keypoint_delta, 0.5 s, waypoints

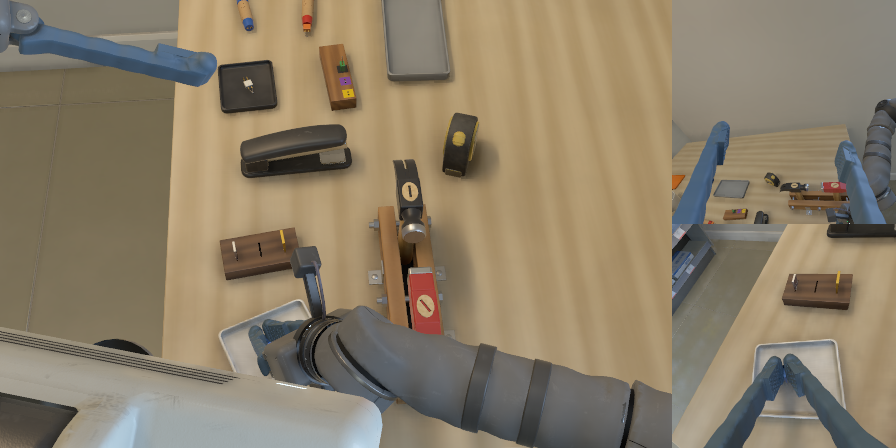R -92 948 502, -45 75 49, 82 14 55, 1. L -111 423 506, 91 28 29, 15 44 -89, 124. Camera 1762, -1 82 57, 100 1 0

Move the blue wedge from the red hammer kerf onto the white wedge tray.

R500501499467493480533504523 L500500500
